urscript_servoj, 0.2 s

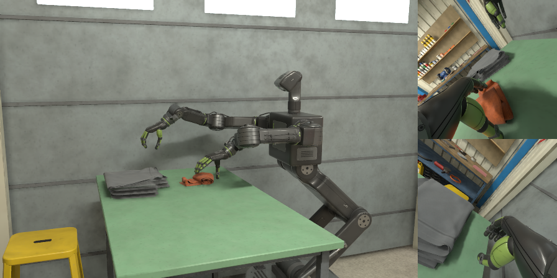R joints 90 25 -71 57 57 -64 31, 727 -188 977, 17 2 -99, 98 3 17, 40, tips 15 19 125, 21 74 126, 4 74 125, -13 75 122, -28 76 109. L joints 93 12 -105 116 33 -98 113, 471 -13 858, 35 3 -94, -93 -9 -35, 96, tips 15 12 123, 21 -104 125, 4 -106 126, -13 -107 122, -28 -104 102. Torso joints 311. Base. Camera 903 1821 1329, -23 -96 -16, -97 23 0
servoj([1.5675, 0.4370, -1.2311, 1.0007, 0.9887, -1.1255, 0.5387]) # right
rq_move(149) # right
set_thumb([0.015, 0.019, 0.125]) # right
set_index([0.021, 0.074, 0.126]) # right
set_middle([0.004, 0.074, 0.125]) # right
set_ring([-0.013, 0.075, 0.122]) # right
set_little([-0.028, 0.076, 0.109]) # right
servoj([1.6186, 0.2102, -1.8350, 2.0307, 0.5686, -1.7148, 1.9691]) # left
rq_move(0) # left
set_thumb([0.015, 0.012, 0.123]) # left
set_index([0.021, -0.104, 0.125]) # left
set_middle([0.004, -0.106, 0.126]) # left
set_ring([-0.013, -0.107, 0.122]) # left
set_little([-0.028, -0.104, 0.102]) # left
set_torso([0.311])
set_base([0.000, 0.000, 0.0000])

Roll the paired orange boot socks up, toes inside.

servoj([1.5739, 0.4350, -1.2292, 0.9967, 0.9905, -1.1276, 0.5357]) # right
rq_move(150) # right
set_index([0.021, 0.074, 0.125]) # right
servoj([1.6259, 0.2243, -1.8287, 1.9865, 0.6002, -1.6551, 1.9367]) # left
rq_move(1) # left
set_thumb([0.016, 0.012, 0.123]) # left
set_index([0.021, -0.103, 0.125]) # left
set_middle([0.004, -0.107, 0.126]) # left
set_ring([-0.012, -0.105, 0.122]) # left
set_little([-0.028, -0.103, 0.103]) # left
set_torso([0.309])
